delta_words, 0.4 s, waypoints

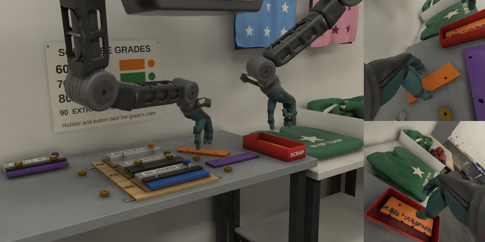R 324 291 1272, 0 100 0, 85 0 52, 54, tips 15 12 125, 24 82 126, 7 82 126, -10 40 66. L 61 349 1277, 0 100 0, -45 0 -89, 61, tips 15 -9 124, 24 -84 126, 6 -85 126, -10 -40 66. Base. Camera 1236, -1 21 98, 100 3 0

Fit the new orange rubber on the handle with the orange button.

R right 0 open 1t501500500i500500500m500500500r500500499 L down 25 close 20t500488500i500511500m500512500r500500499 B500500500
